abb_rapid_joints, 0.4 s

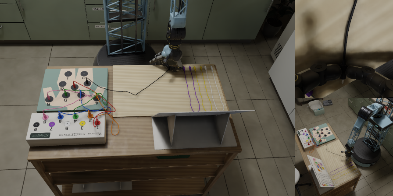R joints -22 59 -6 108 21 15 133, 636 170 803, 0 0 -100, -71 -71 0, 6, tips 0 -16 158, 30 118 162, 0 13 160, -30 119 162. Torso joints 654. Base. Camera 1691 -246 1970, -58 16 -80, 19 98 6
MoveAbsJ [-21.6,58.8,-6.3,107.6,21.1,14.7,132.8], vmax, fine, tool0;
g_MoveTo 5.8;
Set_thumb [0.0,-16.3,157.6];
Set_index [30.3,118.4,162.4];
Set_middle [0.0,12.8,159.5];
Set_ring [-30.3,119.3,161.5];
Set_torso [654.0];
Set_base [0.0,0.0,0.0];

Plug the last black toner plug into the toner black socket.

MoveAbsJ [-21.9,57.5,-6.7,108.2,21.2,15.4,132.7], vmax, fine, tool0;
g_MoveTo 0.0;
Set_thumb [0.0,-13.5,156.0];
Set_index [30.3,106.1,170.5];
Set_middle [0.0,8.4,157.3];
Set_ring [-30.3,106.5,170.1];
